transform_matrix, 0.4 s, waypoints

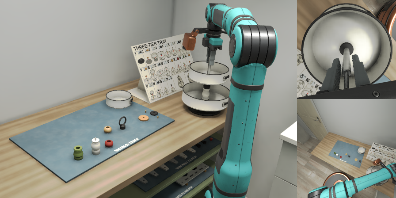R 630 -1 996, 0 0 -100, -97 -23 0, 23. Camera -835 310 1497, 90 -2 -43, 0 -100 4
matrix: 0.226 -0.974 0.000 0.630 -0.974 -0.226 -0.002 -0.001 0.002 0.000 -1.000 0.996; gripper: 0.023

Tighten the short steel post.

matrix: 0.965 -0.263 -0.002 0.630 -0.263 -0.965 0.000 -0.001 -0.002 0.001 -1.000 0.997
